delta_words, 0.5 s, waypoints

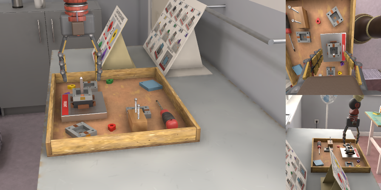R -179 373 1019, 1 100 0, -98 1 -18, 80. Base. Camera 494, 0 40 92, 100 0 0

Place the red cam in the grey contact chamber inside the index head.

R right 61 up 17 near 77 cw 9 tipleft 1 close 40 B500500500
